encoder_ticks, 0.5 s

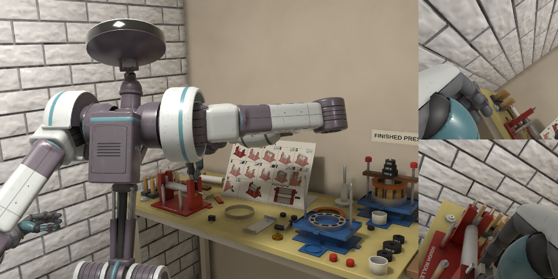R joints 107 67 -107 141 42 -39 49, 491 -95 165, 11 17 -98, 69 70 19, 18, tips 26 42 153, 30 73 156, 6 88 154. L joints -47 1 44 122 140 -65 -24, 135 370 82, 46 -89 -4, -89 -46 -3, 60, tips 21 -18 153, 30 -98 155, 6 -98 154. Torso joints 515. Base. Camera -1166 -510 675, 96 20 -20, 19 -98 -5
3265,2809,831,3654,2531,1601,2610,18,26,42,153,30,73,156,6,88,154,1515,2061,2544,3432,3645,1312,1774,60,21,-18,153,30,-98,155,6,-98,154,515,0,0,2048

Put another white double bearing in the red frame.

3224,2801,812,3638,2456,1620,2639,12,36,40,156,29,58,151,6,87,154,1514,2060,2544,3432,3645,1311,1773,60,22,-18,153,30,-98,155,6,-98,154,515,0,0,2048
